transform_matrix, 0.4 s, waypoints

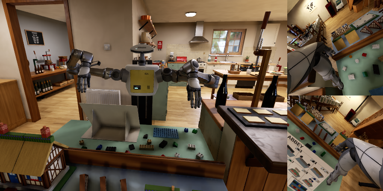R 450 -380 370, 0 -1 -100, 100 0 0, 104, tips 9 -10 133, 25 112 135, 7 113 135, -11 113 131. L 601 306 323, 0 -1 -100, -100 0 0, 104, tips 9 10 133, 25 -112 135, 7 -113 135, -11 -113 131. Base. Camera 1451 14 637, -95 0 -30, 0 100 0
right matrix: 0.000 1.000 0.000 0.450 1.000 0.000 -0.006 -0.380 -0.006 0.000 -1.000 0.370; gripper: 0.104; thumb: 0.009 -0.010 0.133; index: 0.025 0.112 0.135; middle: 0.007 0.113 0.135; ring: -0.011 0.113 0.131
left matrix: 0.000 -1.000 0.001 0.601 -1.000 0.000 -0.005 0.306 0.005 -0.001 -1.000 0.323; gripper: 0.104; thumb: 0.009 0.010 0.133; index: 0.025 -0.112 0.135; middle: 0.007 -0.113 0.135; ring: -0.011 -0.113 0.131
base: 0.000 0.000 0.000

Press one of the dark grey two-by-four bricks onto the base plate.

right matrix: 0.000 1.000 -0.003 0.453 1.000 0.000 0.000 -0.385 0.000 -0.003 -1.000 0.367
left matrix: 0.000 -1.000 -0.003 0.604 -1.000 0.000 -0.001 0.301 0.001 0.003 -1.000 0.323
base: 0.070 -0.069 -0.096
